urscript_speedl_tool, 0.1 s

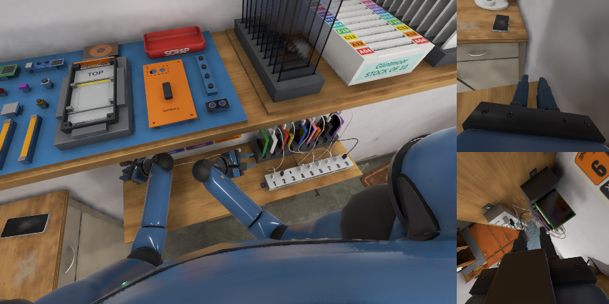R 86 690 381, 74 50 45, -24 -43 87, 29. L -415 740 340, -84 55 4, 6 1 100, 21. Base. Camera 839, 0 86 52, 100 0 0

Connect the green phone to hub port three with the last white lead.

speedl(in_tool([0.138, 0.188, 0.106, 0.06, 0.04, -1.08]), a=5) # right
rq_move(177) # right
speedl(in_tool([-0.009, 0.033, 0.047, 0.06, 0.12, -0.07]), a=5) # left
rq_move(182) # left
set_base([0.000, 0.000, 0.00])
